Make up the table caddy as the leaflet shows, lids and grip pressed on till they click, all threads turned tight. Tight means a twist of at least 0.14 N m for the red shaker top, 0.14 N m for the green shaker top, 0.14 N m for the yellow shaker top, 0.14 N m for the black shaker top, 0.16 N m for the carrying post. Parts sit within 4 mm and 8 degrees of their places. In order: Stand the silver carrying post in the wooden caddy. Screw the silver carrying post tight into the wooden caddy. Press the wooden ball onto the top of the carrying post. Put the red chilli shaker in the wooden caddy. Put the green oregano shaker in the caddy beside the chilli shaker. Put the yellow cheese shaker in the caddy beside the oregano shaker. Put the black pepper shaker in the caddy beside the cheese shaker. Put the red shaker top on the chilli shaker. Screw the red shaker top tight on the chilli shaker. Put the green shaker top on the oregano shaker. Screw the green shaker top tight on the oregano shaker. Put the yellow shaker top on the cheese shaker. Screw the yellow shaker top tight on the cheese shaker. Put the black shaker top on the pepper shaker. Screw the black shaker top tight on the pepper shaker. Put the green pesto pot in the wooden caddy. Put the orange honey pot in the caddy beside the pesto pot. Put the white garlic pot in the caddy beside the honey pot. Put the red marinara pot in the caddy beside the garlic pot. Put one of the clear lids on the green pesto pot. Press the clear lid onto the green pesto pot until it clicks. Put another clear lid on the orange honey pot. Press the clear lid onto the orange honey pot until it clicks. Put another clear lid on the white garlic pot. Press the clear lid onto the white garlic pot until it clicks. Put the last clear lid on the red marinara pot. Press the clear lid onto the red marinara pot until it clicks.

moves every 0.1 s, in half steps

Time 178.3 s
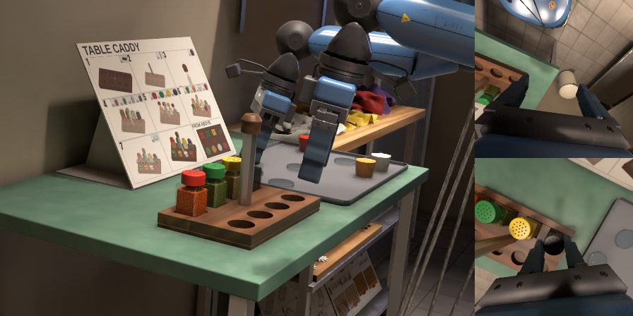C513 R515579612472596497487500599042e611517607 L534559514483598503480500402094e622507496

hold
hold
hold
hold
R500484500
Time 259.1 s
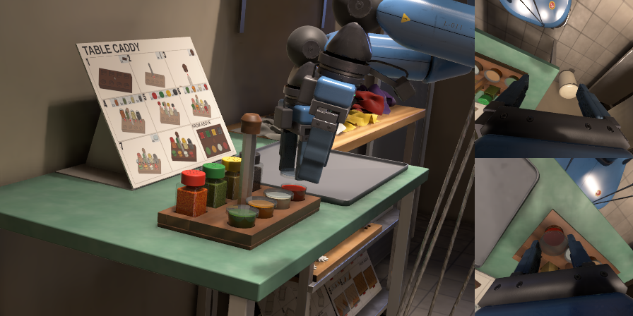C513 R536583601500600500541500409054e616517607 L534559514483598503480500402094e622507496

hold
hold
hold
hold
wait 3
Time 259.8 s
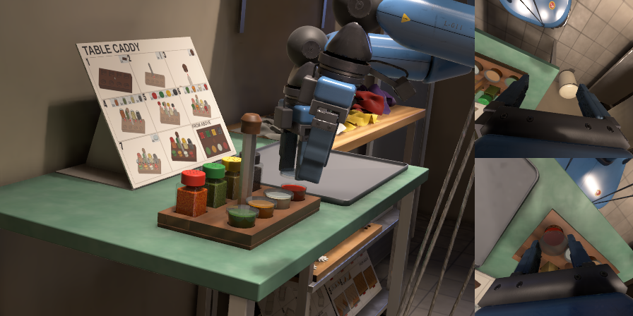C513 R536583601499600500541500409054e616517607 L534559514483598503480500402094e622507496

R500508500
R500518500498500501500
R500524500
R500526500
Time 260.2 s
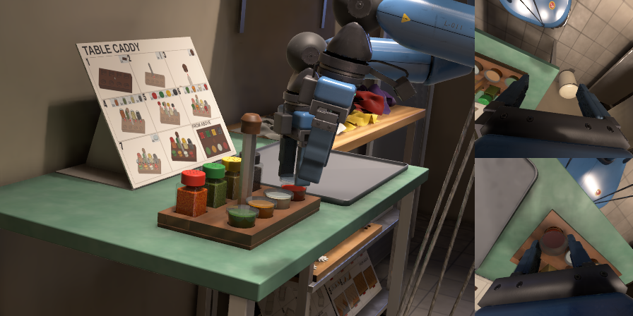C513 R536585601499600499541500409054e616517607 L534559514483598503480500402094e622507496

R500520500
R500512500
hold
hold
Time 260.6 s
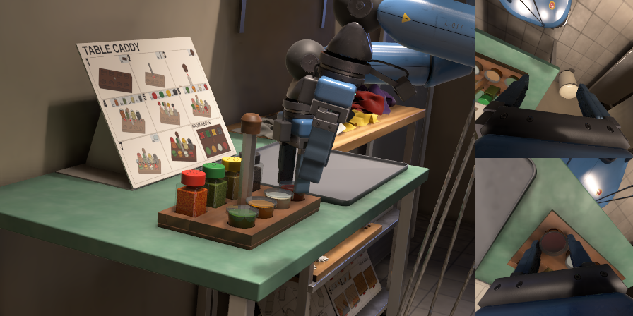C513 R536589601499600499541500409054e615517607 L534559514483598503480500402094e622507496

hold
R498500501
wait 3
R502500499500500500508
hold
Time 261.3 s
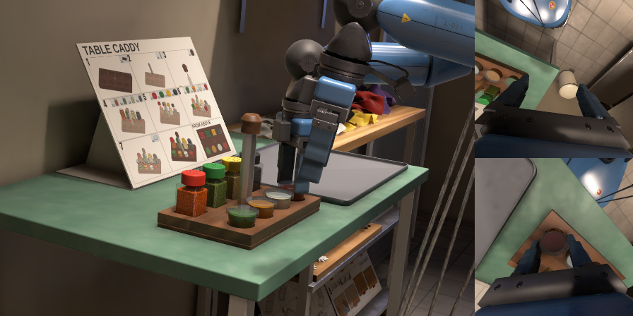C513 R536589601499600499541500409054e615518607 L534559514483598503480500402094e622507496

R500500500
hold
hold
hold
